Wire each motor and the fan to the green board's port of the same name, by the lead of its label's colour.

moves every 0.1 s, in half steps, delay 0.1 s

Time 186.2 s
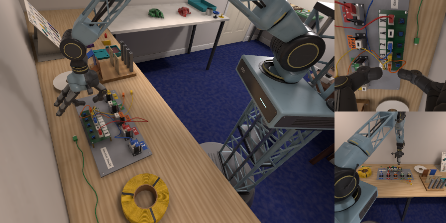C546 R429651401500600500414500449031t500472657i530624657m500526660r470624657e513504417

R507500510500488500500
R514500524500476500500
R522500543499458498500
R531500556499444498500e514488571
R536500567500436500500
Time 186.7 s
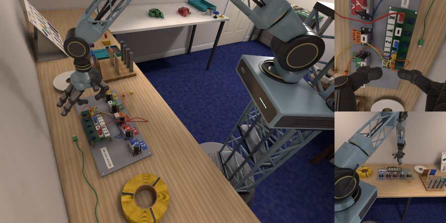C546 R431651405500600500424500435031t500472657i530624657m500526660r470624657e514503422

R540498570498434501500
R541498567499432498500
R539500568499432498500
R537502569500434500500
R537500569500434500500
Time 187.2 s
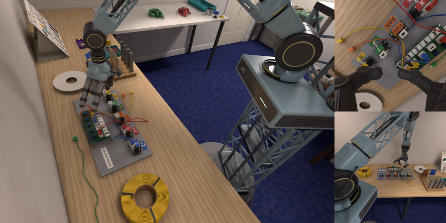C546 R441651422500600500475500403031t500472657i530624657m500526660r470624657e520499442

R539500568500434500500
R539502568499434498500
R537504569499434498500
R537504564500434500500
R535508561500434500500
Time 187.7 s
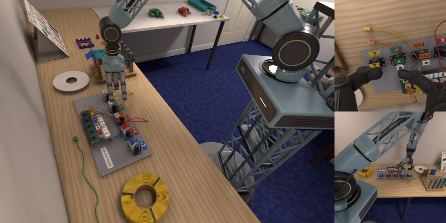C546 R451651440500600500535500406031t500472657i530624657m500526660r470624657e529498461

R535512559500432500500
R530518559500432500500
R528522555500434500500
R528530549499434498500e525536563
R525538543500434500500e521542559
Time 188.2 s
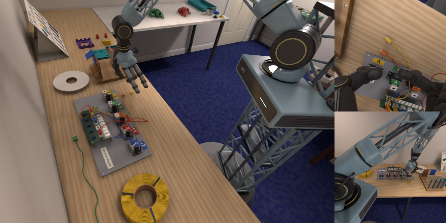C546 R460655456500600500583500444031t500472657i530624657m500526660r470624657e537502478

R519548540500436500500e513548551
R516556530500440500500
R511564519500452500500
R506564513500468500500
R503550505500484500500
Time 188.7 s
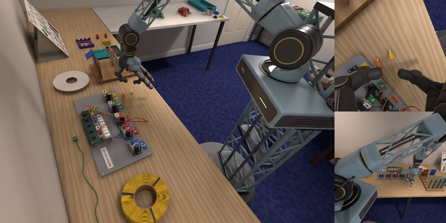C546 R465668465500600500600500495031t500472657i530624657m500526660r470624657e540514490

R502532499
R501514497
hold
hold
hold
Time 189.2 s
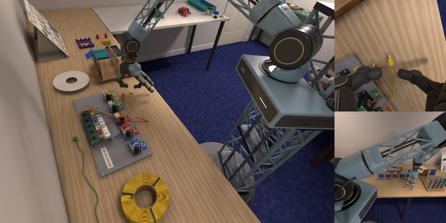C546 R465676465500600500600500502031t500472657i530624657m500526660r470624657e538520491

R495480494501506502500t500496500m500505500
R490458485500514500500t500495500
R481430465500526500500m500505500
R471416447500536500500e496444460
R457416427500542500500e485448445
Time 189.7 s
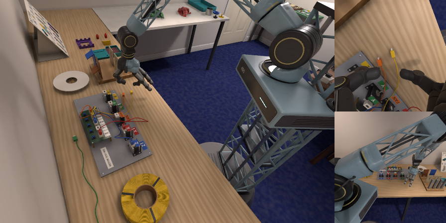C546 R463665460500600500599500489040t500468658i530624657m500531660r470624657e538514488

R451430415502544499500e472462436
R443450403502542499500e459478427
R439468398500542500500e453492425
R437484395500540500500e447506421
R435494391500536500500e445516417
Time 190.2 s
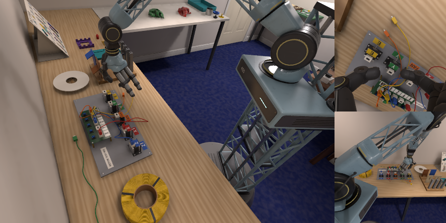C546 R448651437500600500587500452041t500467657i530624657m500531660r470624657e530505471

R434500389500536500500
R436500389500536500500
R438500392498536501500
R436502393499536503500
R436504393501536502500
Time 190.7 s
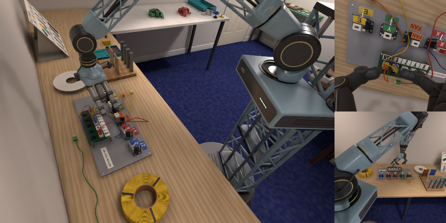C546 R431651409501600500567499425041t500467657i530624657m500531660r470624657e516511449

R439512394501536502500
R441524399501538502500
R446540408501540502500
R454560422501538502500
R465574441501534502500
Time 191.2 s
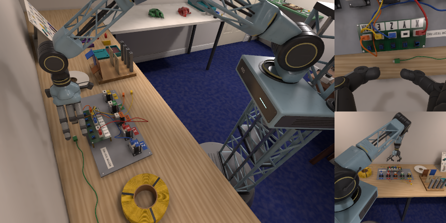C546 R416657383501600500537500407041t500467657i530624657m500531660r470624657e505524426

R477578466499524503500
R489574485499514503500
R496556497499506503500e489544496
R500534500
R501514502
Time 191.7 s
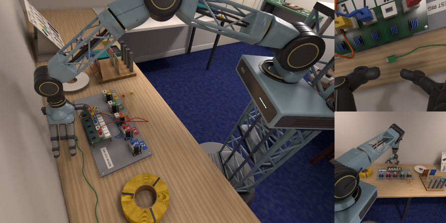C546 R411675376500600500521500402041t500467657i530624657m500531660r470624657e500542415

R501504502
hold
hold
R501508502
R503518501
R506534499
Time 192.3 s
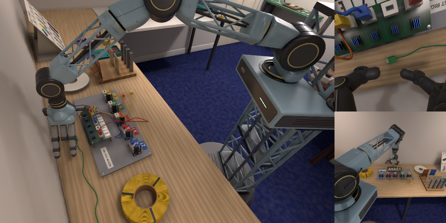C546 R411676376500600500522500402041t500467657i530624657m500531660r470624657e500543415

R508540498500498500500
R508540498
R504534498
R503528496
R501520497
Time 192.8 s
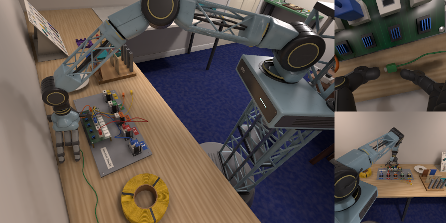C546 R413685376500600500522500403041t500467657i530624657m500531660r470624657e499549414

R500514500
R501510502
hold
Rm500500501
hold
Rt500500501
Rt500503501m500499501
Rt500506501m500496501
R504504503
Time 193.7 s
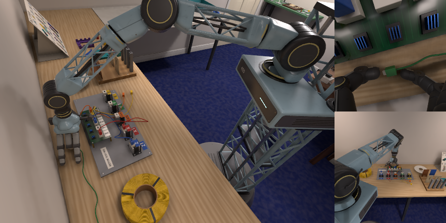C546 R413688375500600500522500403041t500467658i530624657m500531659r470624657e499551414

Rt500504500m500496501
Rt500503500m500496501
Rm500496500
Rt500502500m500495500
Rt500503500m500495500
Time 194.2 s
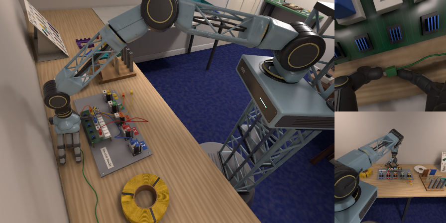C546 R413688376500600500522500403029t500473658i530624657m500525660r470624657e499551414

Rt500499500i500500501m500499500
Rt500502499i500497503m500496499r500497503
Rt500504498i500493506m500493497r500493506
Ri500493506m500492497r500493506
Ri500492506r500492506
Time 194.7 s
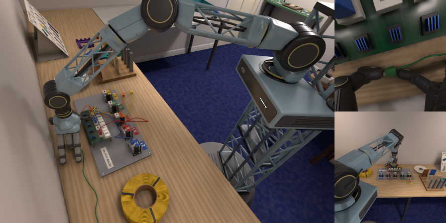C546 R413688376500600500522500403026t500473657i530621660m500523659r470621660e499551414

Rt500505499i500492506r500492506
Ri500492506r500492506
R502506504t500505498i500492506m500493498r500492506
hold
Rt500504499i500492505m500495499r500492506
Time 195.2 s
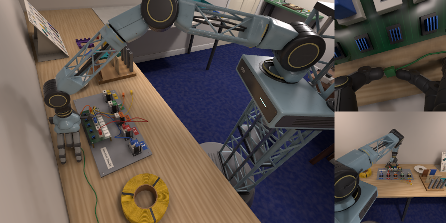C546 R413688376500600499522499403024t500474657i530616664m500522659r470616664e499551415

Ri500492505m500494498
hold
Rt500505498i500492505m500492497r500492506e499498478
Re499492465
Re502486457
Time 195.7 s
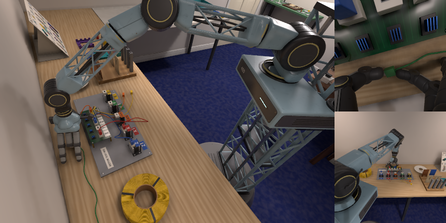C546 R413688376500600498522498403024t500474658i530613666m500522659r470615666e499551415

Ri500492505r500494504e500490453
Rt500503499i500492505m500496499r500496503e501492455
Ri500493505r500498501e501494455
Ri500494504r500499500e504492452
R500506504e503494454
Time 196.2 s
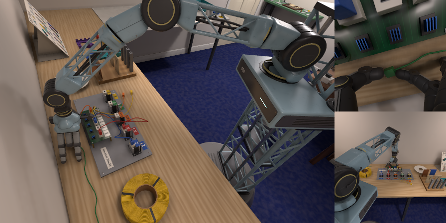C546 R413688375500600497522497403022t500475657i530612666m500521659r470613666e499547407

R501496502r500501499e503488465
R504478500
R512446492
R518416482r500504497
R526394475i500498501r500504497
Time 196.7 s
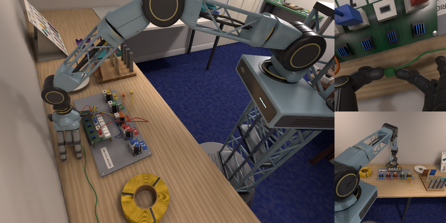C546 R415681375500600499522499403023t500475657i530607670m500521659r470609669e501540402

R530388470i500497502
R529386464r500503498
R528386460i500499501r500504497
R528388456i500501500
R531390452i500502499r500504497
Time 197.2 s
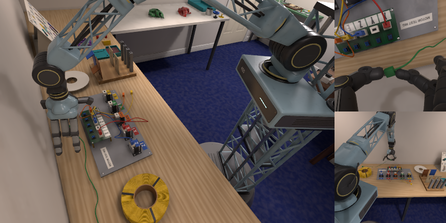C546 R422652366499600500522500403023t500475657i530604672m500521659r470611668e508515398

R532392447i500502499
R533394444i500502499
R534398442
R538400440
R540400439
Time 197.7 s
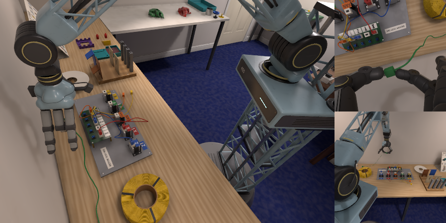C546 R431624351499600500522500403023t500475657i530608670m500521659r470612667e519495393

R539402437i500501499
R539402437
R539402437
R538402440
R540402439
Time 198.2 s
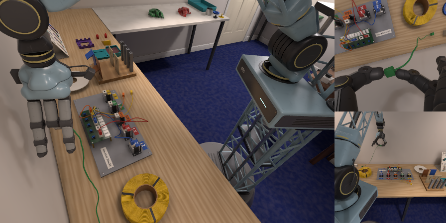C546 R441599335499600500522500403023t500475657i530608669m500521659r470612667e531481388

R539402437
R542402438
R543402442
R549402448
R556404460
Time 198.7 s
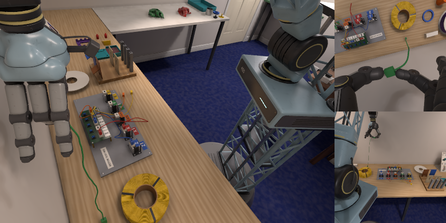C546 R451573319499600500522500403023t500475657i530609669m500521659r470612667e542471383

R564404472
R574408489i500499501
R582414505499498498500
R590422522
R591426534
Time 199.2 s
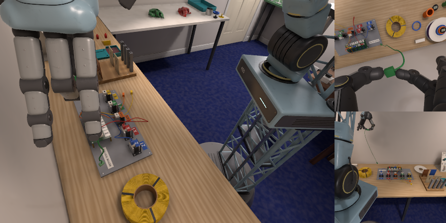C546 R470549315499600499523500403023t500475657i530608670m500521659r470613667e558459384

R595432541i500500499
R596436543
R597442547
R600450548
R604462551
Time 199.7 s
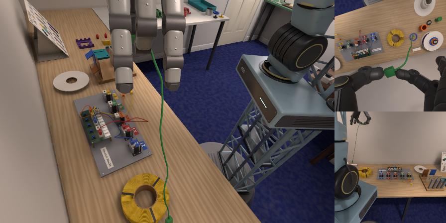C546 R495533325499600499524499403023t500475657i530608669m500521659r470613667e584445395

R608476551
R610494550
R610508550
R608520551
R606528551
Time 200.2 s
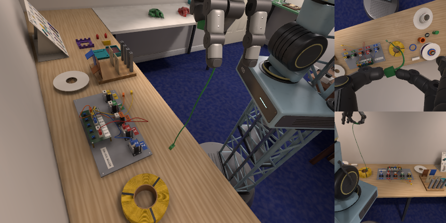C546 R524530338499600499523499403023t500475657i530608669m500521659r470613667e614438404

R604540551
R596552549
R581570546
R560586542
R533602537
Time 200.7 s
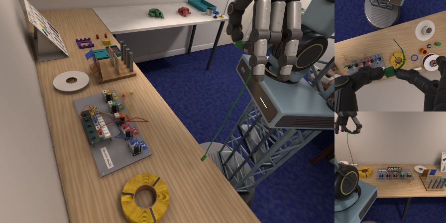C546 R548544350499600499523499403023t500475657i530608669m500521659r470613667e639438410

R506608535502500499500
R482606542
R468598555
R457586569
R452574580
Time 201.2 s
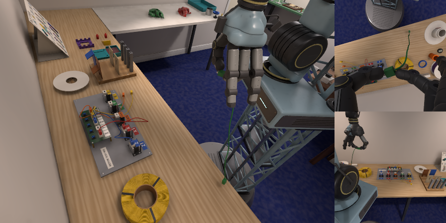C546 R547571362500600500523500403023t500475657i530608669m500521659r470613667e633438409

R444564588
R442556592
R441552594
R443554594
R442558592
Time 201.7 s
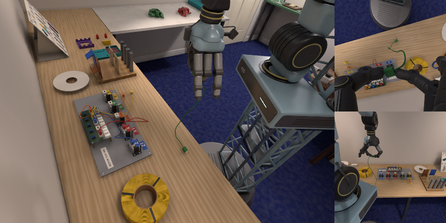C546 R531588387501600500523499403023t500475657i530608669m500521659r470613667e611438407

R443562589
R445568586501500502500
R448574582
R449580579
R451586574
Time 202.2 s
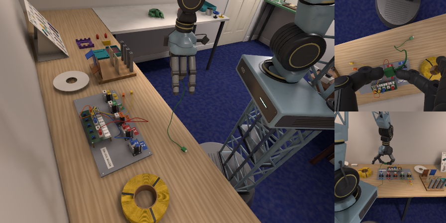C546 R519605407501600499524499403023t500475657i530608669m500521659r470613667e591442410

R454590571
R455592568
R457594564
R458596562
R462598556
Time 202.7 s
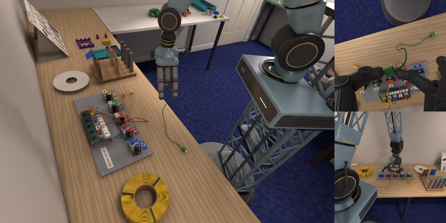C546 R508629425501600500523499403023t500475657i530608669m500521659r470613667e562454419

R467600551
R470604545
R472606540
R475606536
R479606530501498502500
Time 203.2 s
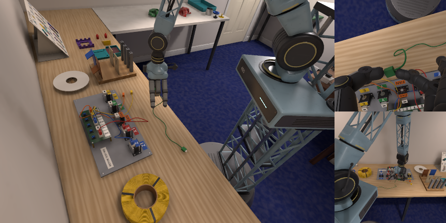C546 R500656437501600500523500403023t500475657i530608669m500521659r470613667e537474431

R483604526
R485588520
R490550511
R497516504
Ri500500501
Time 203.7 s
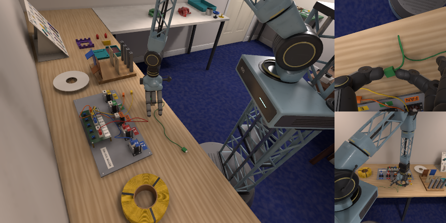C546 R497676442500600500524500403023t500475657i530608669m500521659r470613667e522494438

Rt500503499i500498502m500496499
Rm500497499
R498506501i500498501
R497528504
R496548506i500501499
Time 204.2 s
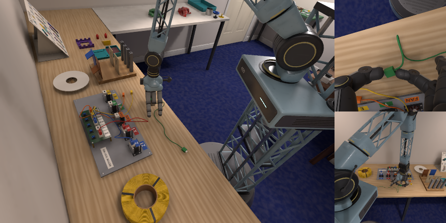C546 R497677442500600500524500403023t500475658i530606671m500521660r470613667e522494438

R497548504
R498536501
R502524499
R500514500
R500508500i500499501m500496499
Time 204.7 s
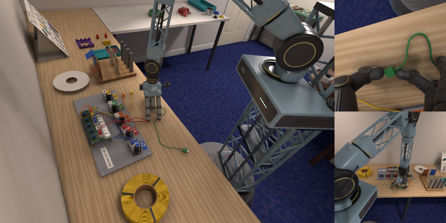C546 R497687443500600500524500403023t500475658i530608669m500521660r470613667e517503439

Rt500504499i500496502m500495498r500501499
Ri500493504m500494498r500499501
Ri500492505m500493497r500498502
Rt500504498i500495503r500501499
Rt500501499i500501500m500498499r500502499
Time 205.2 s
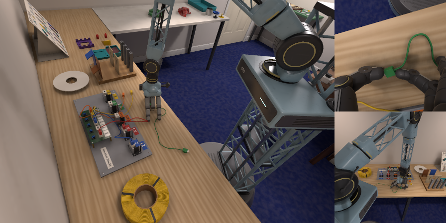C546 R497687443501600498524498403023t500475658i530608669m500521660r470612668e517504442

Rt500496500i500506496m500504500r500508494
Rt500494500i500511493m500508500r500516486
Rt500494500i500511492m500508500r500511491
Ri500510492
Rt500498500i500507493m500502500
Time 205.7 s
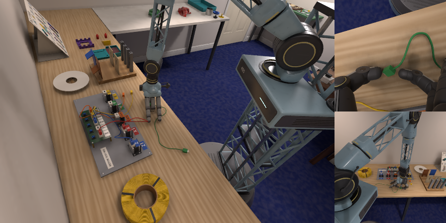C546 R497688443500600499524499403035t500470658i530619662m500528660r470624657e517504441

Ri500505495
hold
R500498500i500505496
hold
R500494500
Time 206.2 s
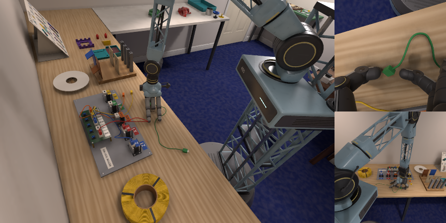C546 R497687443500600500524500403038t500468658i530620661m500529660r470625657e517504439

R500486500i500504496
R500474500
R500462500
R500448500i500504496e526454490
R500444500i500503497
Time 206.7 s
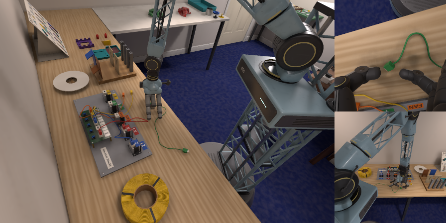C546 R496681443500600500524500403038t500468658i530621660m500529660r470625657e519500439

R499454498
R500470500
R500486500
Ri500503497
hold
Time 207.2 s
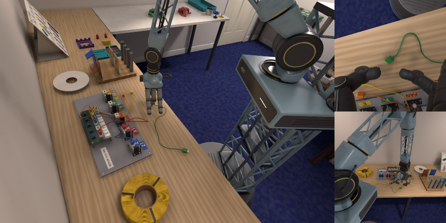C546 R496672443500600500524500403038t500468658i530620661m500529660r470625657e525491437

hold
R501492497t500503500i500505495m500498500
R500480491t500502499i500505495m500497499
R497464470500504500500t500507497i500503498m500489496r500497502
R494452445500506500500t500502500i500505495m500498500r500499500
R493450419500506500500t500504499i500504497m500494498r500498501
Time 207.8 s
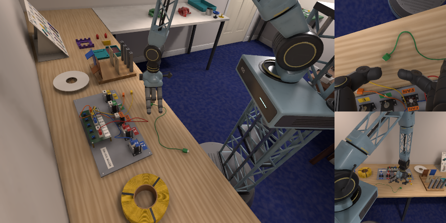C546 R496667439500600500522500403028t500472657i530620661m500523658r470623659e526488435

R495454401500508500500t500508497i500498501m500488495r500495505
R499460394500510500500t500498501i500502498m500502502r500502499
R506464395499510498500t500498501m500506503
R525476398499510498500t500496502e521476413
R540486402500510500500
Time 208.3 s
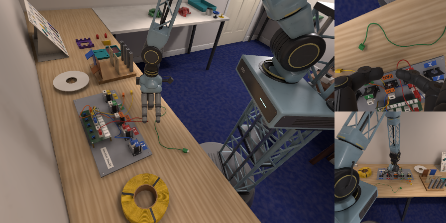C546 R496656413500600500515500401026t500473657i530624658m500523659r470624658e532478414

R556498407500510500500r500501499
R567508417500508500500
R578518430499508498500
R582522435499508498500
R585524437500508500500
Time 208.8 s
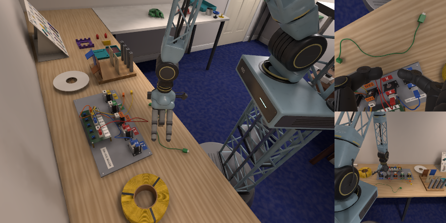C546 R512658391500600500506500400030t500472658i530624657m500525660r470623658e536475394

R584526440500508500500r500502498
R585526442500508500500
R584526443499508498500
R575532449497506499500
R562538457498506501500
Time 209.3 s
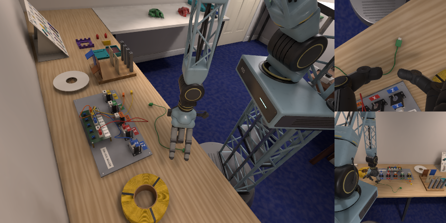C546 R534665376500600501499501400030t500472658i530624657m500525660r470623659e536479379

R541542474
R521542483
R506534495499500498500
R500524500e476526509
hold
